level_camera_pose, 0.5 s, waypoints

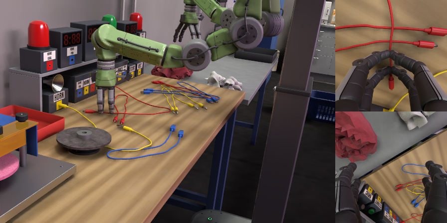R 122 272 1911, 0 100 0, 62 0 -78, 126, tips 18 -74 147, 18 74 147, -18 74 147, -18 -74 147. L -178 444 1271, 5 100 0, 6 0 -100, 0, tips 18 1 147, 18 -8 147, -18 -5 147, -18 5 147. Base. Camera 461, 3 32 95, 100 -9 0
R531568728500600500562500422126t500500500i500500500m500500500r500500500 L456611568505600500506500400000t500500500i500500500m500500500r500500500 B500500500

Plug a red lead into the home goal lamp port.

R530568728500600500562500422126 L456611568505600500506500400023t500518500i500489500m500482499r500517499
